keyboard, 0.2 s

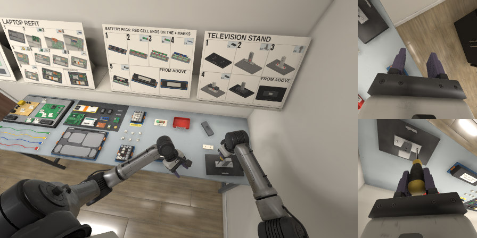R 244 710 258, 0 100 0, -88 0 -48, 29. L 9 730 181, 41 82 -41, -71 0 -71, 50. Base. Head 40 56. Camera 911, 0 83 56, 100 0 0

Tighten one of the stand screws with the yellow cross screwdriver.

R> d1 w1 q24 x28
